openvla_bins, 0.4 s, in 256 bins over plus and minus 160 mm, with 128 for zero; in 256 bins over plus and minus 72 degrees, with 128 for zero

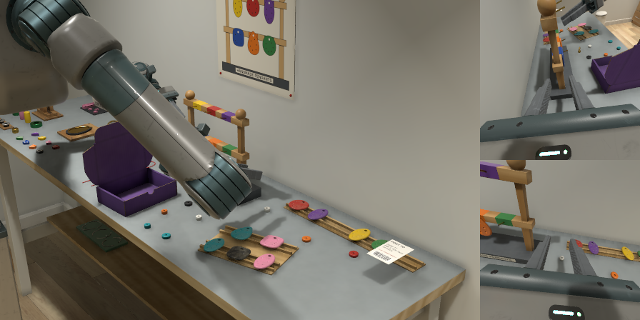R 26 31 1685, 68 12 72, 67 28 -68, 44. L -186 -96 1990, 57 71 -41, -76 27 -59, 42. Base. Camera 826, -2 -92 -40

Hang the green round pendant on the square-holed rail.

197 155 78 116 124 142 120 128 128 128 128 128 128 84 128 128 128
